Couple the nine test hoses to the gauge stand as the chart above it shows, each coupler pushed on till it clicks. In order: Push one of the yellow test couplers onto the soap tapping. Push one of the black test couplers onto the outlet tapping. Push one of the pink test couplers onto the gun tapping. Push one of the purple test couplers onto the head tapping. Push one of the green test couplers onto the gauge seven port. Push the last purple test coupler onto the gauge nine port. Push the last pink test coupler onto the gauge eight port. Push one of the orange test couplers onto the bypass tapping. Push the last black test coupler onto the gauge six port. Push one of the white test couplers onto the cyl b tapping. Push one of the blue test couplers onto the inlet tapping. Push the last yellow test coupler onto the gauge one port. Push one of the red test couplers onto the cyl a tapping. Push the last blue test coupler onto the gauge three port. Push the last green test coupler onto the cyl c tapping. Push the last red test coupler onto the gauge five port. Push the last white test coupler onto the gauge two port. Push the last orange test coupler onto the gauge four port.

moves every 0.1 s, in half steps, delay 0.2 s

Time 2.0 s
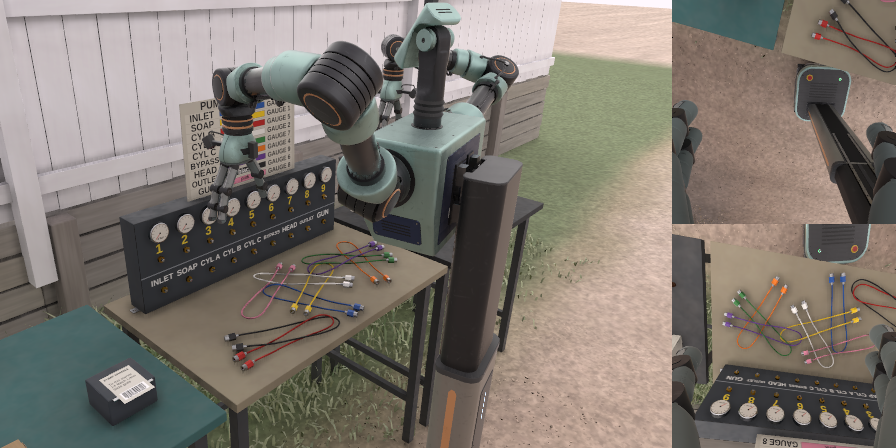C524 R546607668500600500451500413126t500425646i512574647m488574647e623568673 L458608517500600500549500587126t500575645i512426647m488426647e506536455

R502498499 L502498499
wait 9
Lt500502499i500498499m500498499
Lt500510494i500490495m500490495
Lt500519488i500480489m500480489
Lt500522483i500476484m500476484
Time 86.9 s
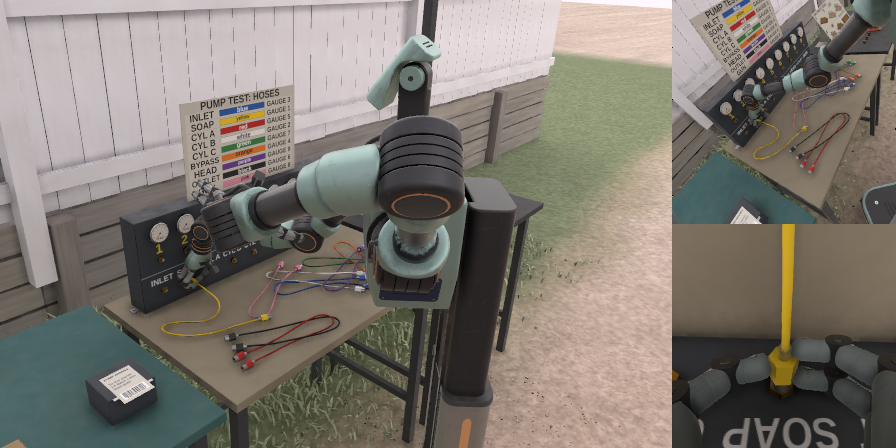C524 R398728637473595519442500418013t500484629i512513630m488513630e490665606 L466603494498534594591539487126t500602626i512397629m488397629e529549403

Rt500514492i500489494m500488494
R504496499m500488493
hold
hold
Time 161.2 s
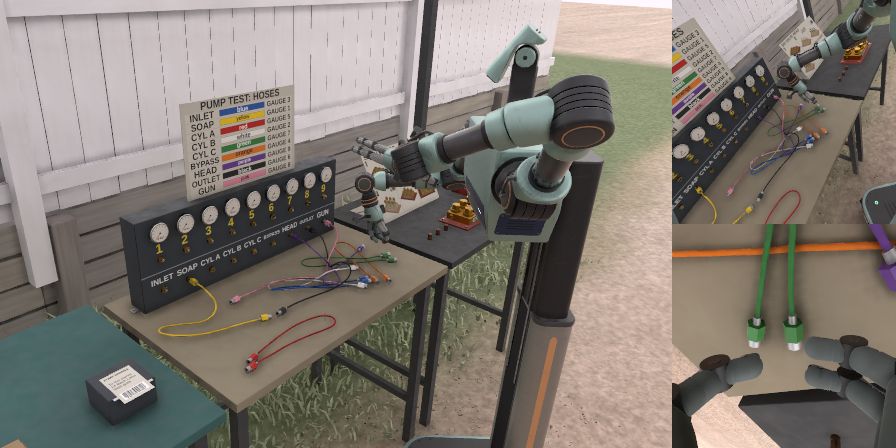C524 R552726716532594486462526589029t500476629i512522630m488522631e612659717 L542603572498534594591539488126t500602626i512397629m488397629e605549481

R513540500502494499500
R507540499
R503532500501498502500
R501522502
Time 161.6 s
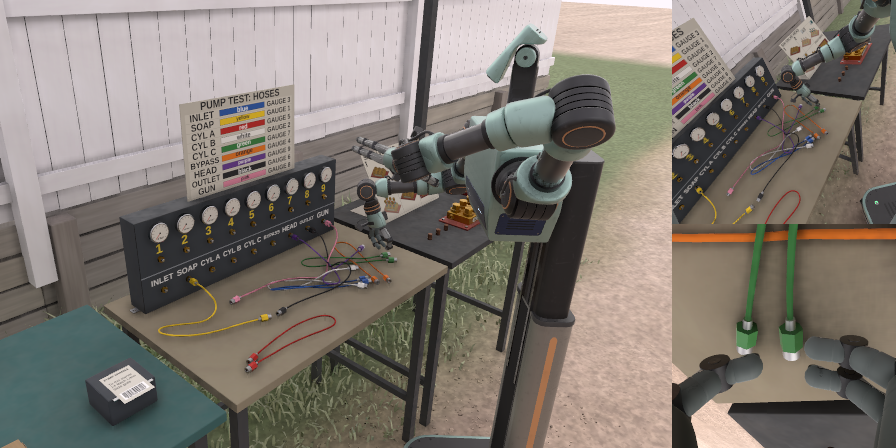C524 R555734716533593487459526587029t500476629i512522630m488522631e613662713 L542603572498534594591540488126t500602626i512397629m488397629e605549481

R499512508505500503500
R494504518512500506500
R492502522522500511500
R491504520531500516500i500501501
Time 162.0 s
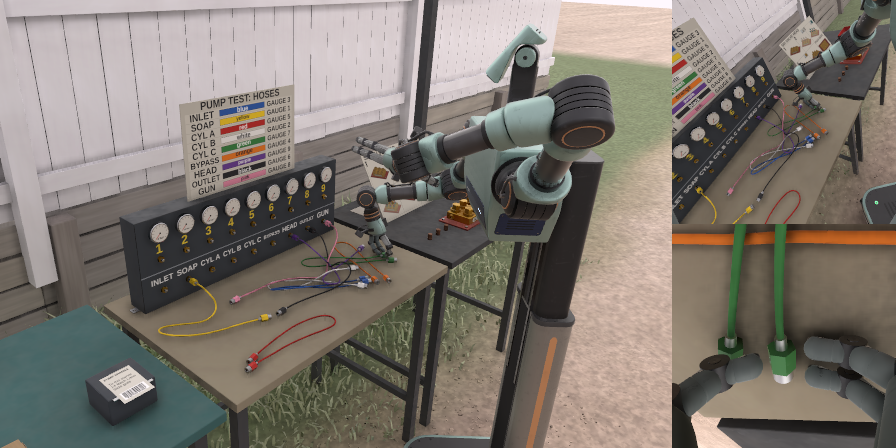C524 R555739717532594489458525587028t500476629i512521630m488522631e612665711 L542603572498534594591540488126t500602626i512397629m488397629e605549481

R494506515535500518500
R499504506531500514500t500506500i500496500m500496500
R501502502519500508500t500501500i500495500m500495500
Rm500495500
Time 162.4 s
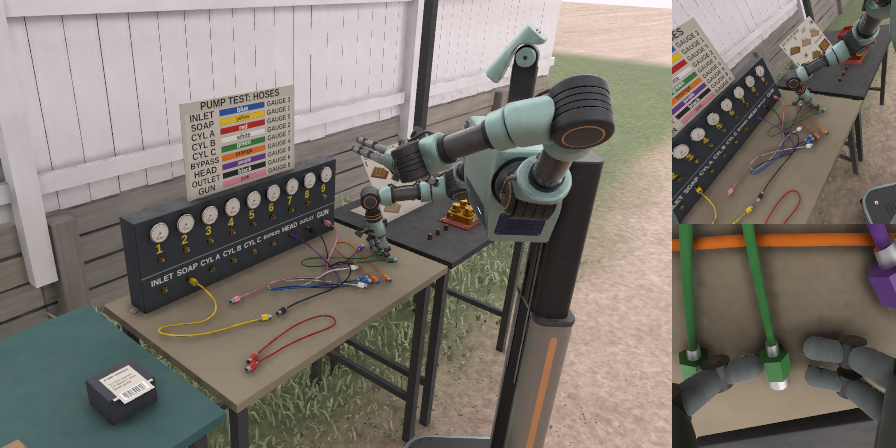C524 R552741721523597508457502590029t500476629i512521630m488522631e616665710 L542603572498534594591540488126t500602626i512397629m488397629e605549481

R500500500501500502500i500495500m500495500
Ri500496500m500495500
Ri500496501m500495500
Ri500496501m500495500
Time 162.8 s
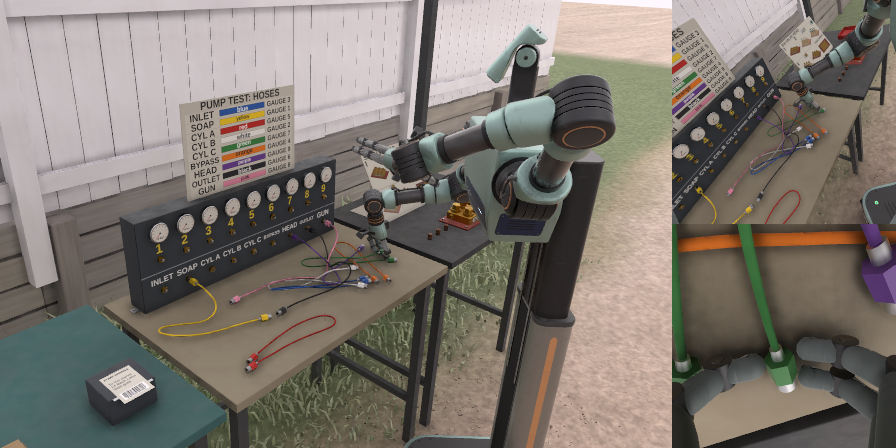C524 R552741722519597517457493590022t500478629i512516630m488517631e618666709 L542603572498534594591540488126t500602626i512397629m488397629e605549481

Rt500504499i500499500m500498499
Rt500510496i500496498m500495497
Rt500515493i500493495m500491494
Ri500492495m500490494
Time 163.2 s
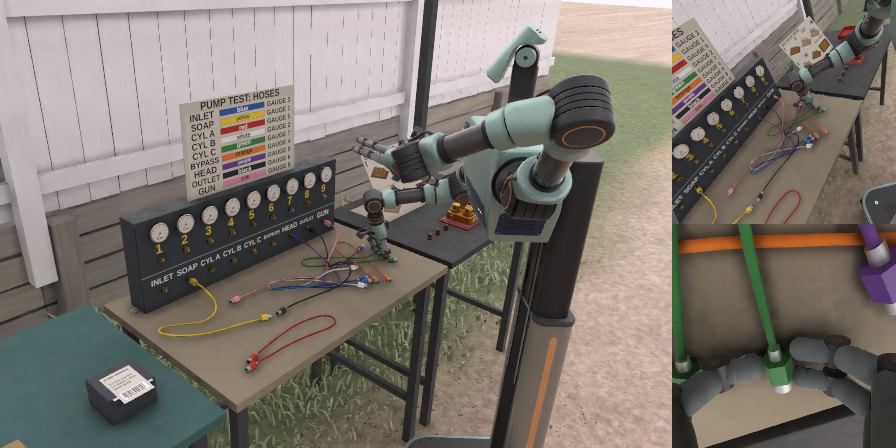C524 R552741722519597517457493590018t500478629i512512630m488513631e619666709 L542603572498534594591540488126t500602626i512397629m488397629e605549481

Rt500509497i500493497m500490495
hold
Rt500509497
Ri500493497
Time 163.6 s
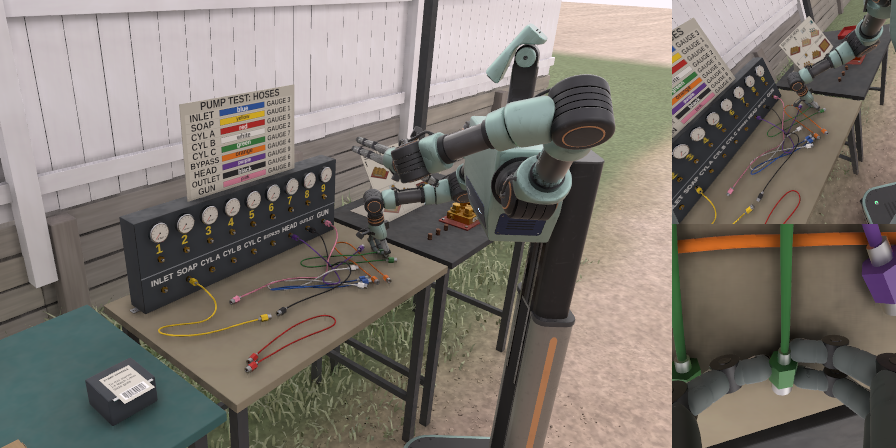C524 R552741722519597517457493590012t500483627i512511629m488513630e619666709 L542603572498534594591540488126t500602626i512397629m488397629e605549481

R503496500
R500478500
R496458498500498500500
R481436495500484500500
R460422491499466498500
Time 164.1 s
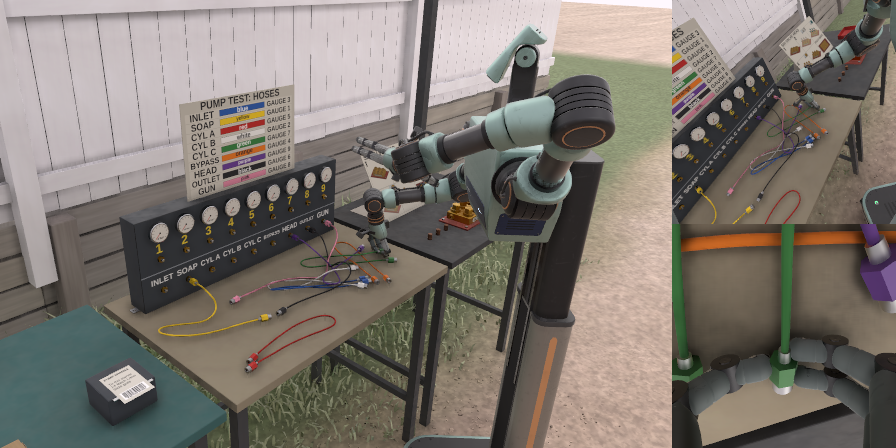C524 R552739722519597517457493590012t500484628i512511630m488513631e619665710 L542603572498534594591540488126t500602626i512397629m488397629e605549481

R438428486500448497500
R424446481500438497500
R424460481500434497500t500511495i500491495m500488494
R429466485500434497500t500510496i500492496m500489495
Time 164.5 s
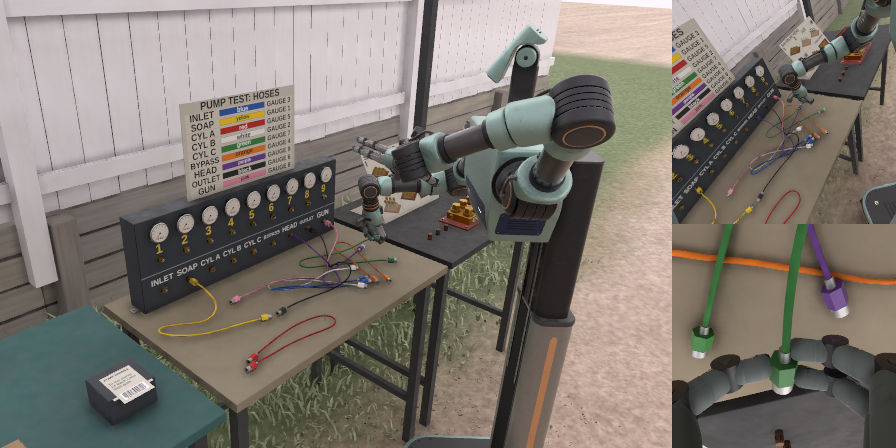C524 R544725720515597521437493577011t500484628i512511630m488513631e614663712 L542603572498534594591540488126t500602626i512397629m488397629e605549481

R433468487500432497500
R439470487500432497500t500511495i500490495m500487494
R438470486503432498500t500510495i500491495
R438470486503432498500t500512494i500489495m500486493
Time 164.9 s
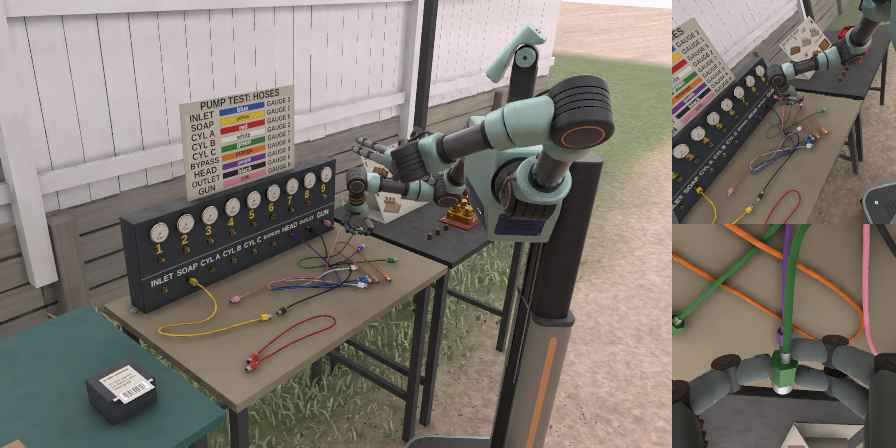C524 R527718717506596526408496539011t500484628i512511630m488513631e603670704 L541603572498534594591539488126t500602626i512397629m488397629e605549481

R438470486502432499500t500511495i500490495m500487493
R439470487503432500500
R438470486503434500500t500512494i500490494m500486492
R434468484503432500500t500510496i500491496m500488494
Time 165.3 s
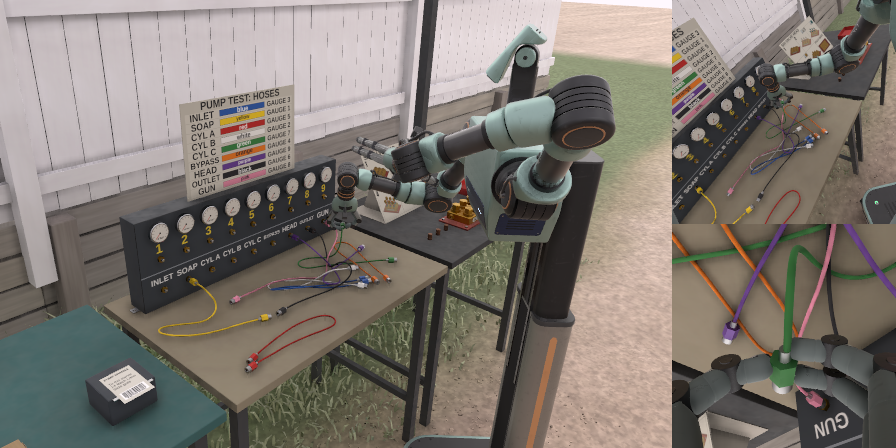C524 R513712714495596527401497489011t500484628i512510631m488513632e594672699 L542603572498534594591540488126t500602626i512397629m488397629e605549481

R428464486504434499500t500511495i500490495m500487493
R419464488504434499500t500510495i500491495m500488494
R413472503503440500500t500512494i500490494m500487493
R419486521501454502500t500513493i500489493m500486492
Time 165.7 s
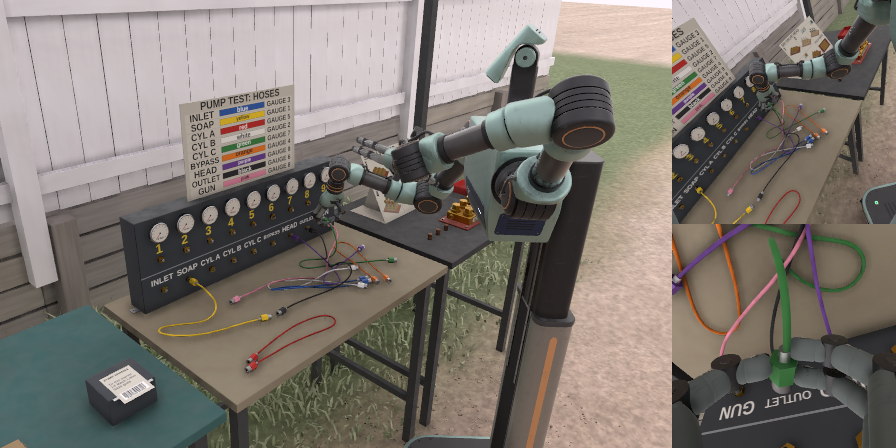C524 R498705711483596523417499444011t500484629i512510631m488513632e585671695 L542603572498534594591540488126t500602626i512397629m488397629e605549481

R438496529501474502500
R464500526
R485500517
R499498506500500500500t500511494i500490494m500487493
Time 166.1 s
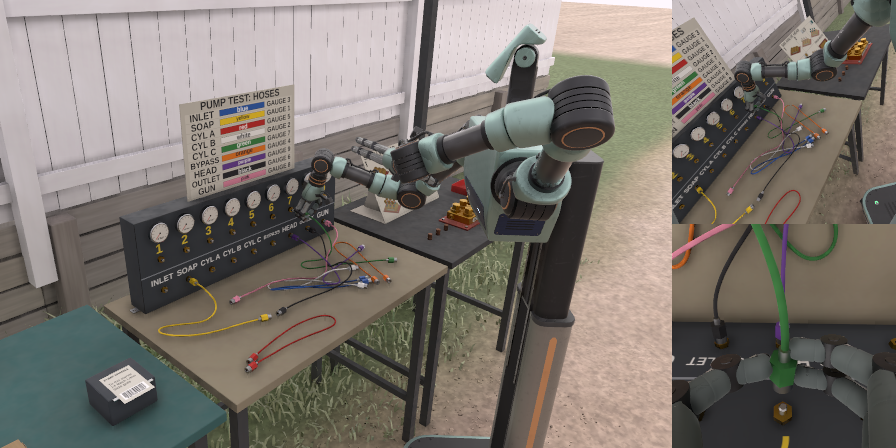C524 R481702714476596517441500419011t500484628i512510631m488513632e572665692 L541603572498534594591539488126t500602626i512397629m488397629e605549481

Rt500509496i500492496m500489494
hold
R500498500
R494498505
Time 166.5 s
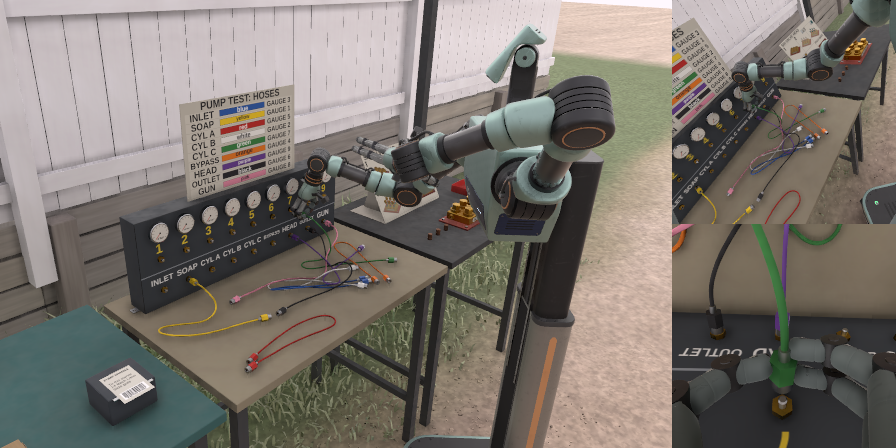C524 R479702716476596517442500419011t500484629i512510631m488513632e570664692 L542603572498534594591540488126t500602626i512397629m488397629e606549481

R487496510
R486496511500498500500
R486496511
R489498512
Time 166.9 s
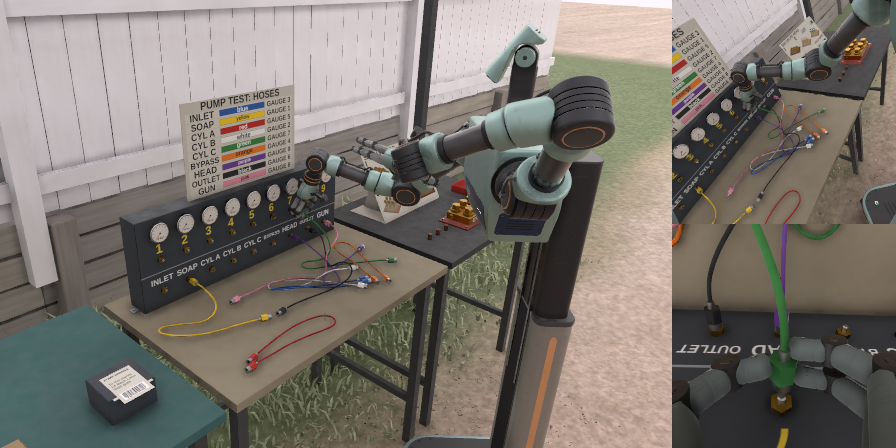C524 R477702718476596517442500419011t500484629i512510631m488513632e567662692 L542603572498534594591540488126t500602626i512397629m488397629e606549481

R490498510
R492498509
R491496507i500492495
R487496510t500511495i500491495m500488494
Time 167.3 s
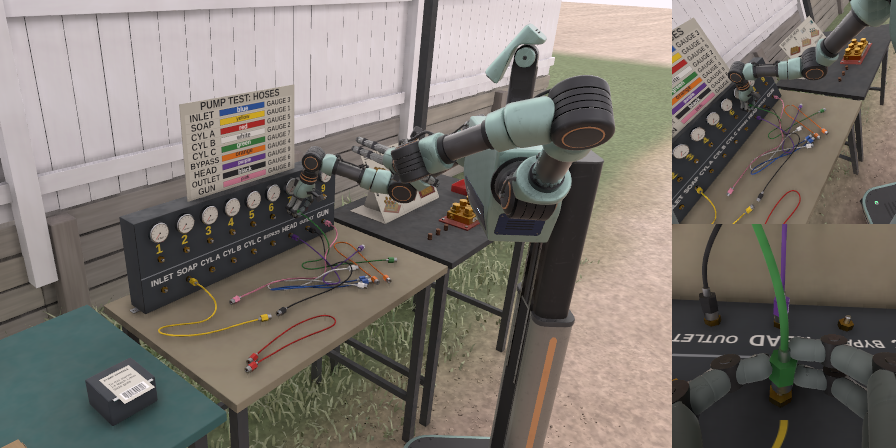C524 R474702720476596517442500418011t500484629i512510631m488513632e565660691 L542603572498534594591540488126t500602626i512397629m488397629e606549481

R486498514t500512494i500490494m500487493
R484498515t500513493i500489493m500486492
R484498515
R487498513
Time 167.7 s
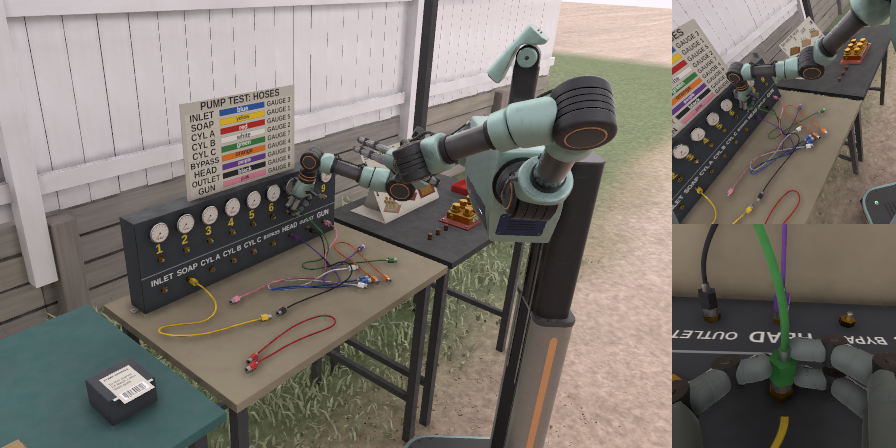C524 R473702721476596517442500418011t500484628i512510631m488513632e563658691 L542603571498534594591540488126t500602626i512397629m488397629e605549481

Rt500514493m500486492
R492496506i500488493m500485492
R498496501
R503496498
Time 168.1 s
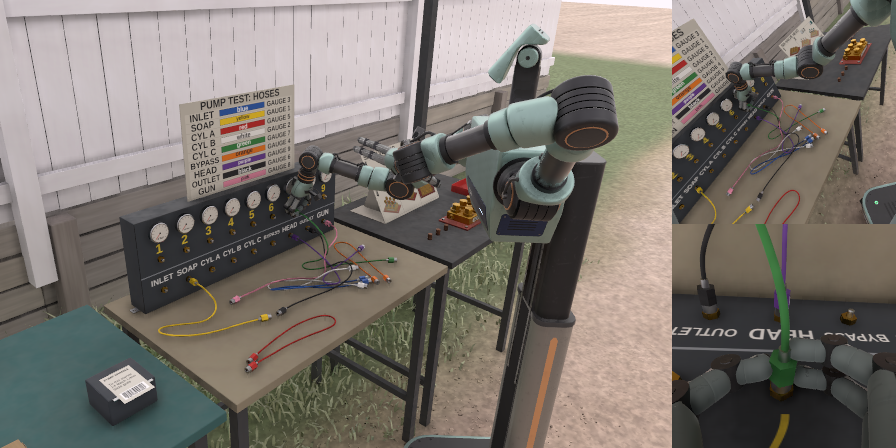C524 R472702721476596517442500418010t500484628i512510630m488512632e561657691 L542603571498534594591540488126t500602626i512397629m488397629e605548481

R508496494
R508496494
hold
hold
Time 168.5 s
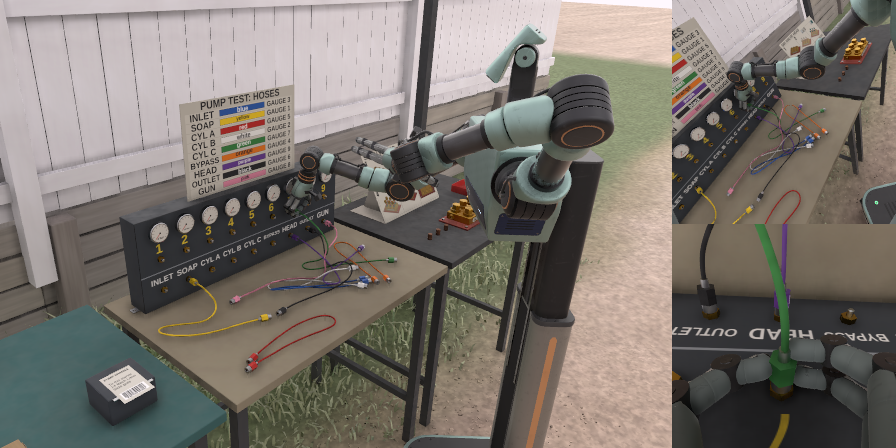C524 R473702721476595517442500418010t500484628i512510631m488512632e563659691 L541603572498534594591539488126t500602626i512397629m488397629e605549481

R505494496
hold
R505496496501500502500
hold
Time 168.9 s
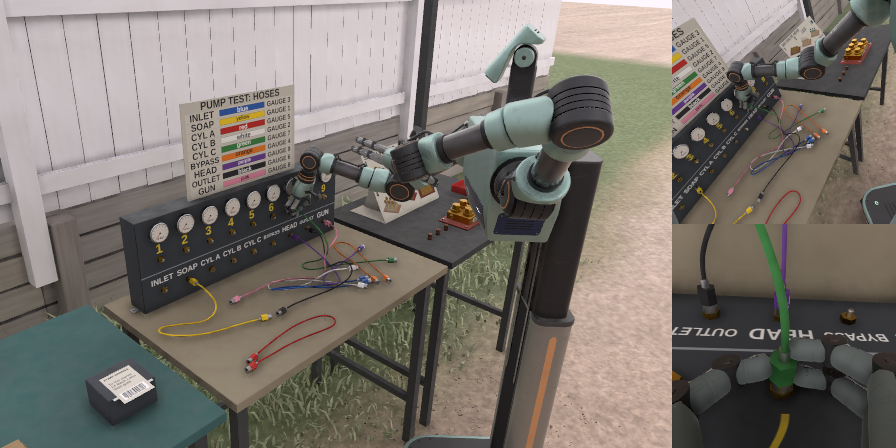C524 R473702721476595517442500418011t500484628i512510631m488513632e563659692 L541603572498534594591539488126t500602626i512397629m488397629e606549481

R505496496500500500500t500513493i500489493m500486491
Rt500510495i500493495m500490493
Rt500502499i500502498m500499496
Rt500494502i500510500m500508498
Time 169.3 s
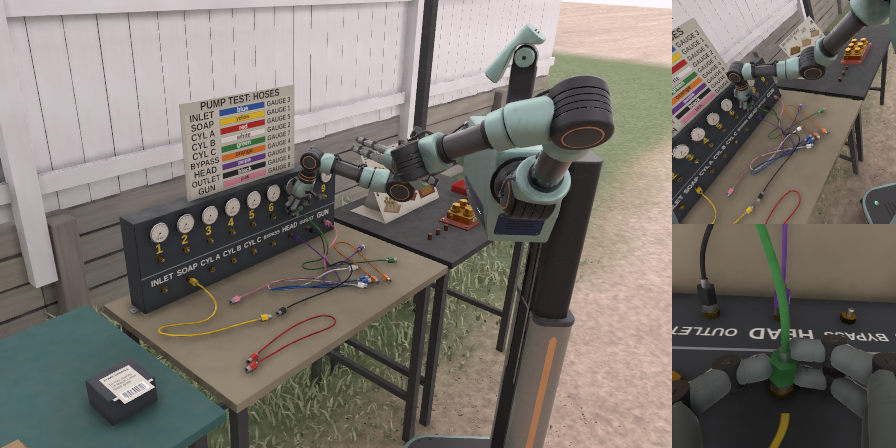C524 R473702721475595518442500418011t500484628i512510631m488513632e564659691 L541603572498534594591539488126t500602626i512397629m488397629e606549481

Rt500492502i500511500m500509499
Rt500492502i500510500m500509500
Rt500497500i500505500m500504500
Ri500501500
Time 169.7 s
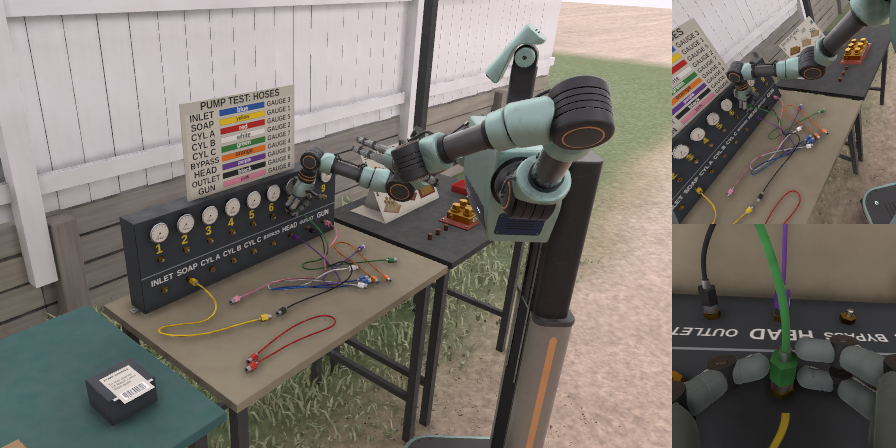C524 R473702721476595517442500418025t500478630i512519631m488520631e564659691 L542603572498534594591540488126t500602626i512397629m488397629e606549481

hold
hold
hold
R518484488
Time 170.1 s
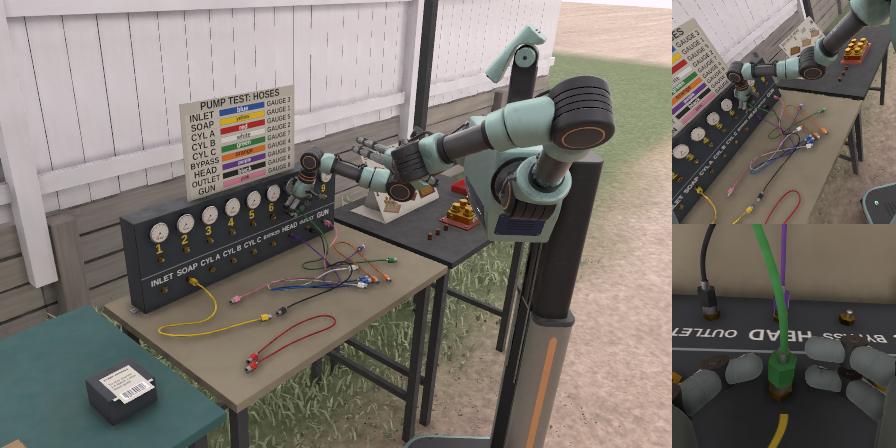C524 R473702721476595517442500418029t500476630i512522630m488522630e564659691 L541603572498534594591540488126t500602626i512397629m488397629e606549481

R535468477500502500500
R559450478499516498500
R581444489497532500500
R602462506496550501500
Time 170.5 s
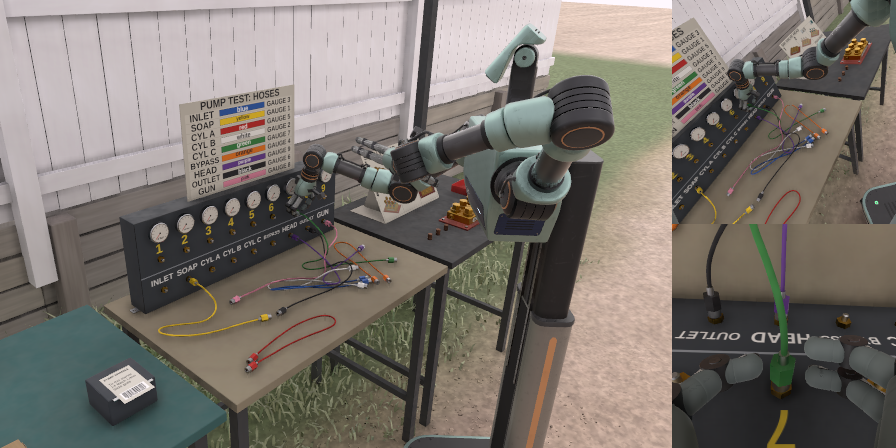C524 R476699718476595518442500419029t500476630i512522630m488522630e567661692 L541603572498534594591539488126t500602626i512397629m488397629e606549481

R612492519494564499500
R599524521494570499500
R586548518494574499500
R571562515496574501500
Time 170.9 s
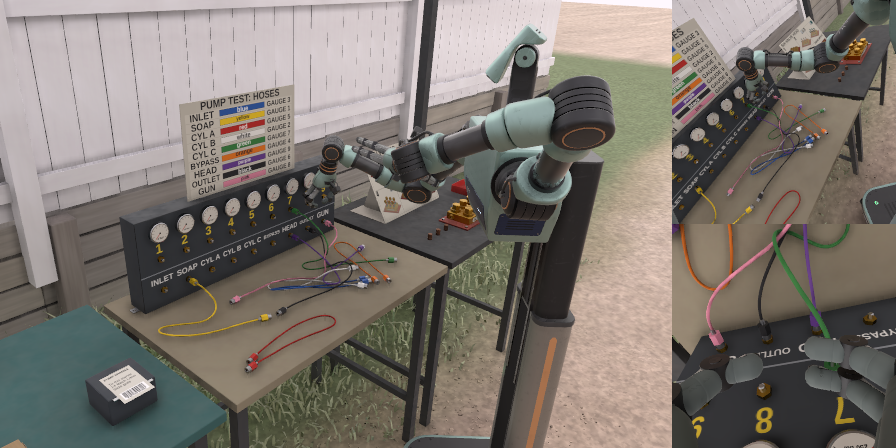C524 R496692719482596523418498442029t500476630i512522630m488522630e581664702 L542603572498534594591540488126t500602626i512397629m488397629e606549481

R565570515496574501500
R564574513497572502500
R570576514498570504500
R572580514498564504500
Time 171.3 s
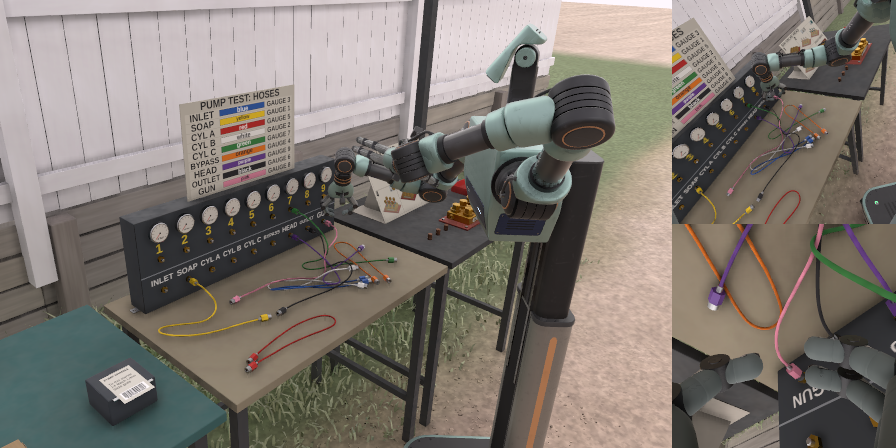C524 R514706723496596526400496500029t500476630i512522630m488522630e595666707 L541603572498534594591539488126t500602626i512397629m488397629e605549481

R568578515498556504500
R553560512498538501500
R539542507498522501500
R520518502
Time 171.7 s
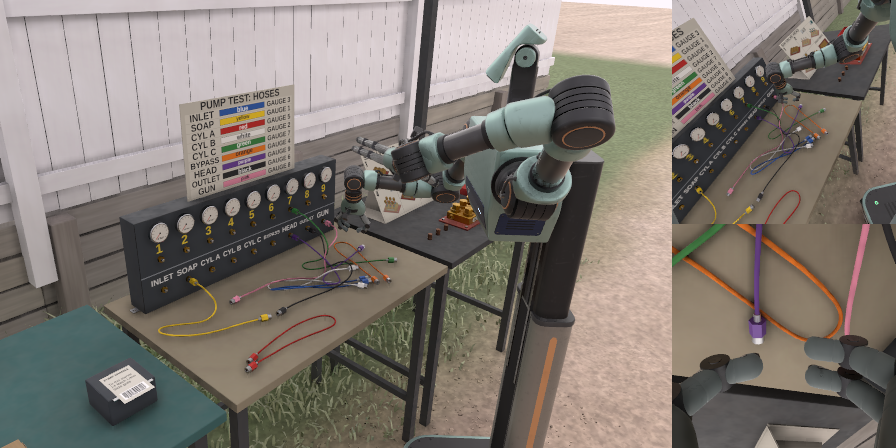C524 R526721725504597525408493539029t500476630i512522630m488522630e604667708 L542603572498534594591540488126t500602626i512397629m488397629e605549481

R507504499500502500500
hold
hold
hold
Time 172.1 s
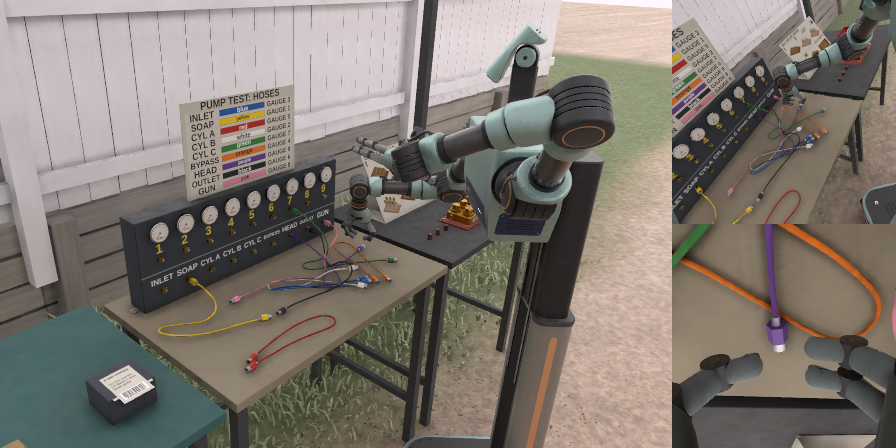C524 R531727726506597524413494548029t500476630i512522630m488522630e607667709 L542603572498534594591540488126t500602626i512397629m488397629e605549481

hold
R500498500
hold
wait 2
R504506502498500501500
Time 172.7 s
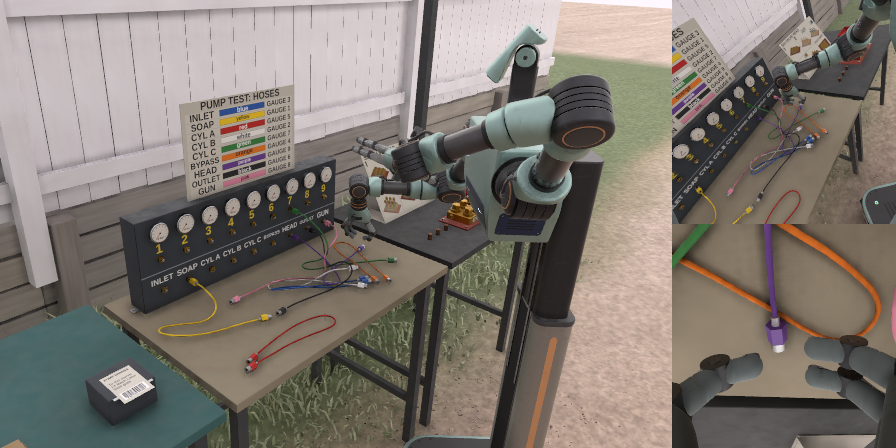C524 R531727726506597524413494548029t500476630i512522630m488522630e607667709 L542603572498534594591540488126t500602626i512397629m488397629e605549481

R508516507497498502500
R510530510495496504500
R510538510495496504500
R508542507495496504500
R502540503
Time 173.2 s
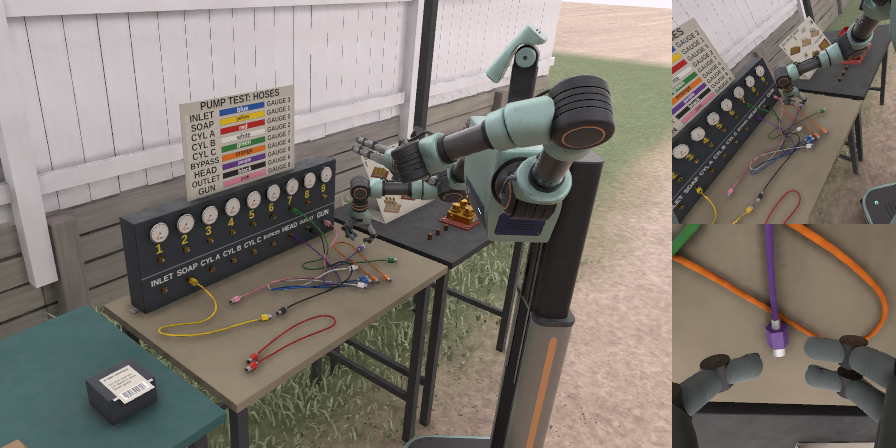C524 R532731727504597522412493547029t500476630i512522630m488522630e609666709 L542603572498534594591540488126t500602626i512397629m488397629e605549481

R503530500
R502520499
hold
hold
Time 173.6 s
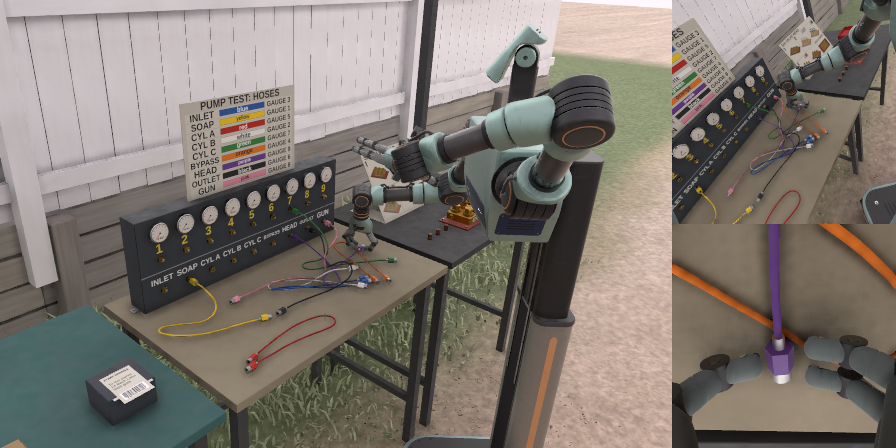C524 R533740728503598520411493546029t500476630i512522630m488522630e609668707 L542603572498534594591540488126t500602626i512397629m488397629e605549481

hold
Rt500506500i500495500m500495500
hold
Ri500495500m500495500
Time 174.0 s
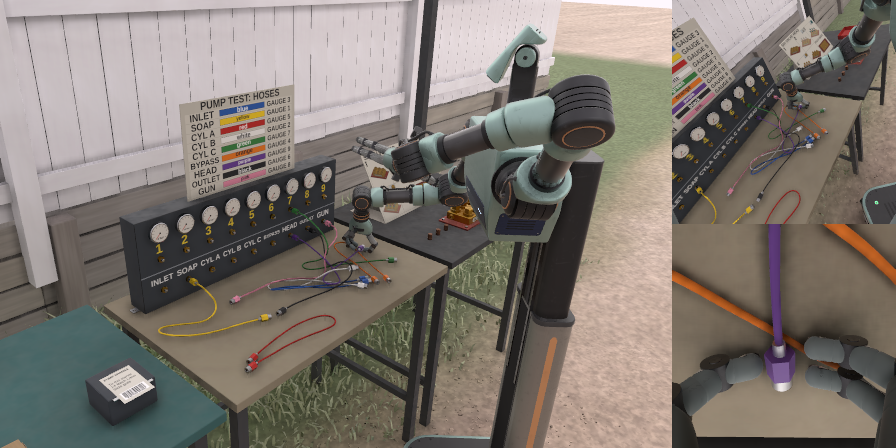C524 R533741728503598520411493546029t500477630i512522630m488522630e609669706 L542603572498534594591540488126t500602626i512397629m488397629e605549481

Rt500500499i500495500m500495500
Rt500497500i500495500m500495500
Ri500494500m500495500
Ri500494499m500495500
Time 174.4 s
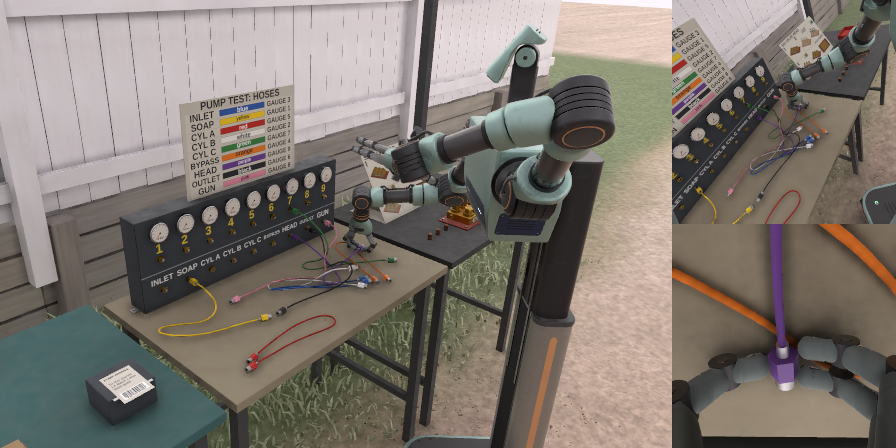C524 R533741728503598520411493546019t500481629i512517631m488516630e609669706 L542603572498534594591540488126t500602626i512397629m488397629e605549481

Rt500504498i500497498m500498499
Rt500511495i500493496m500494497
Rt500516492i500489494m500490494
Rt500516492i500487493m500489494
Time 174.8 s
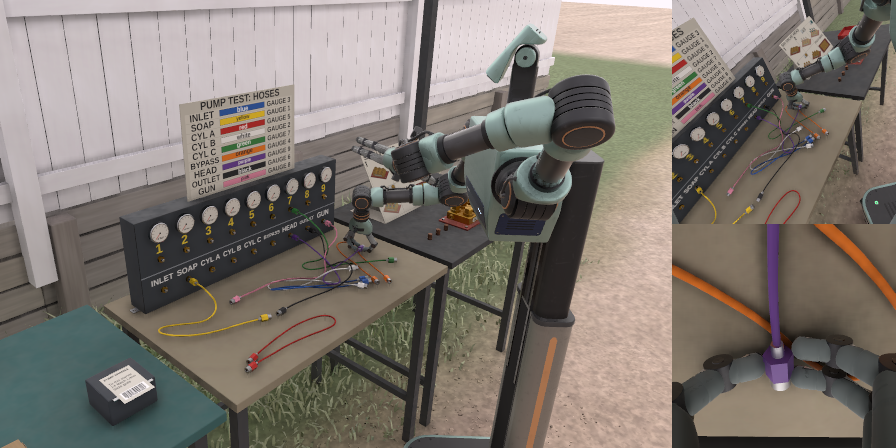C524 R533741728503598520411493546017t500479629i512514631m488512630e609669706 L542603572498534594591540488126t500602626i512397629m488397629e605549481

Rt500515492
Rm500488494
Rt500513494i500488494m500489494
Rt500510496i500490496m500491496
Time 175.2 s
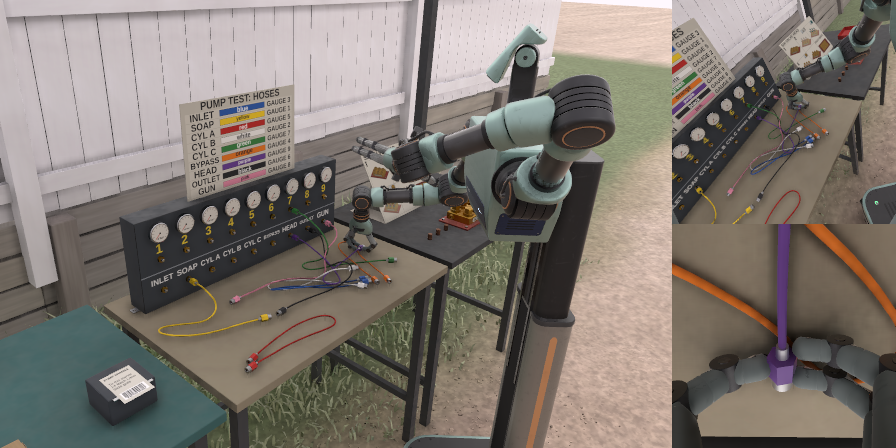C524 R533741728503598520411493546013t500483628i512514631m488512630e609669706 L542603572498534594591540488126t500602626i512397629m488397629e605549481

R500488500i500490495
R500468500
R495444507502488499500t500511495
R485424517503468498500
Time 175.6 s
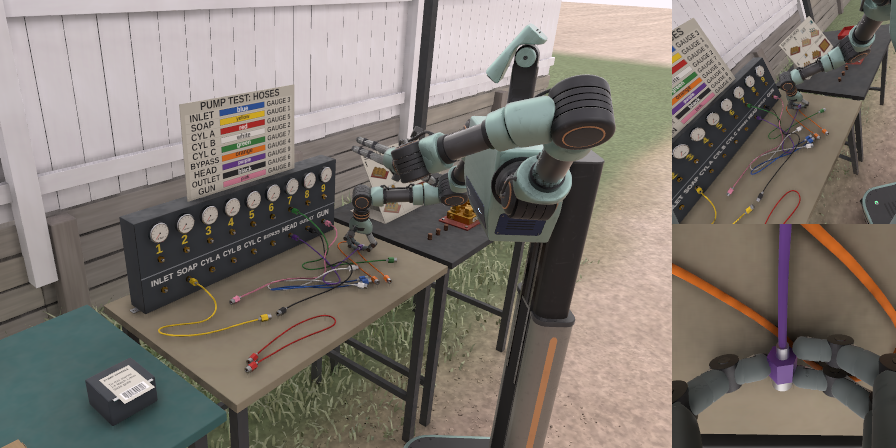C524 R533739728503598520411493546014t500483629i512514631m488512631e609669707 L542603572498534594591540488126t500602626i512397629m488397629e605549481

R477422523505450496500
R474430526505438496500
R471438525506432495500t500511494i500489494m500490494
R473442524508430497500
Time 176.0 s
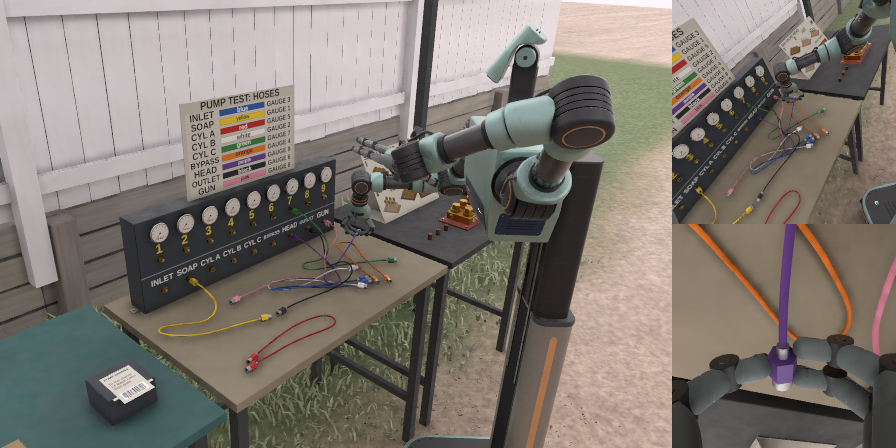C524 R529725732499597523402494520014t500483629i512514631m488513631e609662713 L542603572498534594591540488126t500602626i512397629m488397629e605549481

R475446523508430497500t500513493i500487493m500489494
R477448523506430498500t500514492i500486492m500488493
R474444526507430499500t500511495i500489494m500490495
R471442528508430501500
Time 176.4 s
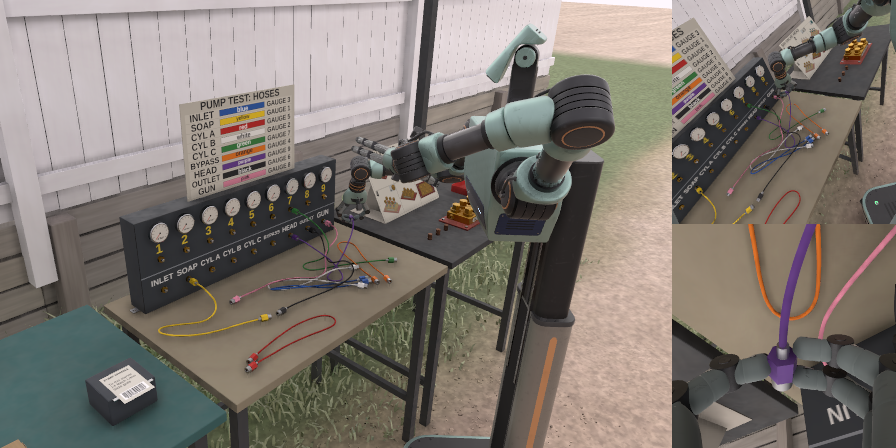C524 R522713737489596525405497469014t500483629i512514631m488512631e608654720 L542603572498534594591540488126t500602626i512397629m488397629e605549481

R463452534507436502500m500491495
R457470539504448502500
R454486539504464502500
R461498534
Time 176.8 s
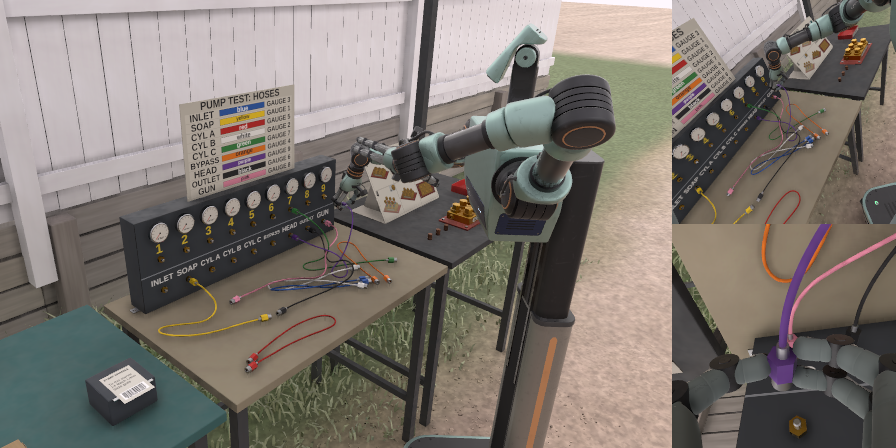C524 R515703744477595521430499429014t500483629i512514631m488512631e608643727 L542603572498534594591540488126t500602626i512397629m488397629e605549481

R476502521t500511494m500490495
R491500507t500511495
Rm500491495
R504496499
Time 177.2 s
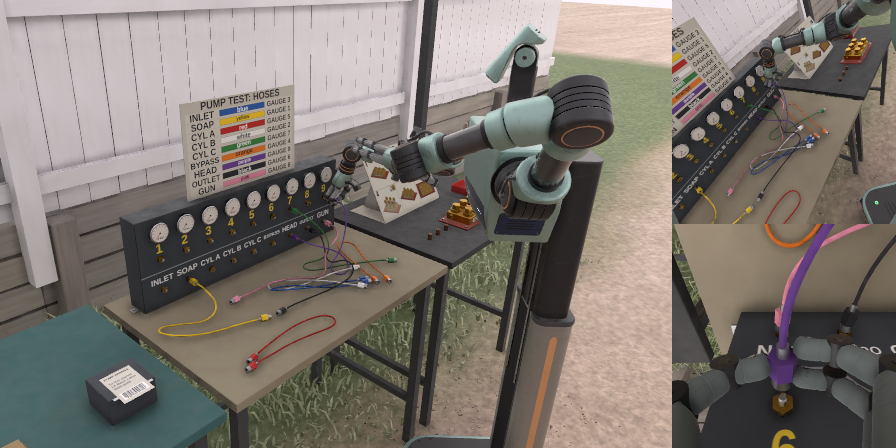C524 R507703751475595519439500421014t500483629i512514631m488512631e601648723 L541603572498534594591539488126t500602626i512397629m488397629e605549481

hold
hold
hold
R494496505499498498500
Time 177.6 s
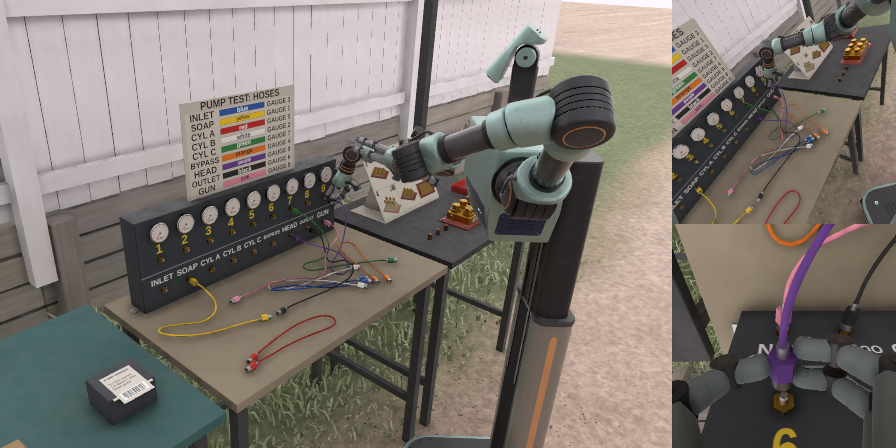C524 R508702751475595520438500421014t500483629i512514631m488512631e600649723 L542603572498534594591540488126t500602626i512397629m488397629e605549481

R487496510
R485496510499498498500
R487496510
R489496509
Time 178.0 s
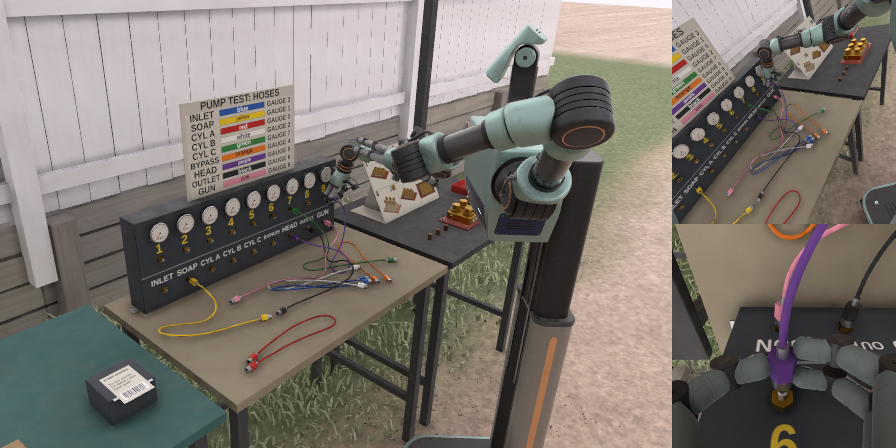C524 R505702752475595519439500421014t500483629i512514631m488512631e598650721 L542603572498534594591540488126t500602626i512397629m488397629e605549481

R491498507
R492498506
R491496507500500500500
R489496512t500512494i500488494m500490495
